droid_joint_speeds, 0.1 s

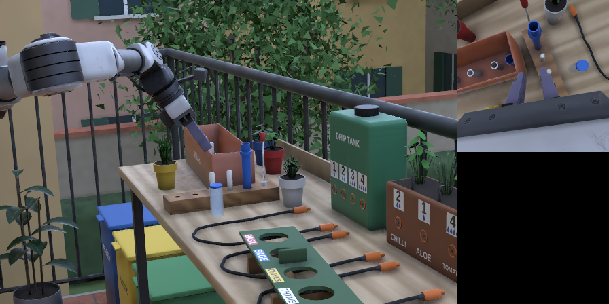R joints 72 102 -86 134 -110 74 75, 701 -34 133, 53 -5 -84, -12 -99 -1, 27. Torso joints 642. Base. Camera 341 -1628 467, 24 95 -21, 96 -26 -5

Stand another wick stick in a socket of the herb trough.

[0.26, -0.11, -0.14, 0.14, -0.27, -0.10, 0.04, 0.76, 0.001, 0.000, 0.000, 0.00]
